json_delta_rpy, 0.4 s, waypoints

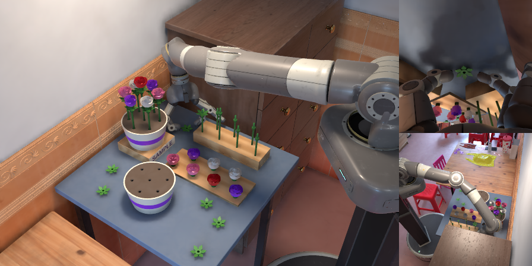R 433 -521 795, -8 25 -97, -99 -14 5, 48, tips 0 -37 159, 30 125 157, 0 35 161, -30 125 156. Base. Camera 574 713 1827, -11 -75 -65, -99 15 0

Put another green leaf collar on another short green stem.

{"arm": {"position": {"x": 0.9, "y": 0.0, "z": -5.9}, "rotation": {"roll": -0.1, "pitch": -0.2, "yaw": 0.0}, "grip": 0.31, "thumb": {"thumb_x": 0.0, "thumb_y": 1.9, "thumb_z": -0.5}, "index": {"index_x": 0.0, "index_y": -0.3, "index_z": 0.8}, "middle": {"middle_x": 0.0, "middle_y": -2.0, "middle_z": -0.5}, "ring": {"ring_x": 0.0, "ring_y": -0.3, "ring_z": 0.8}}}
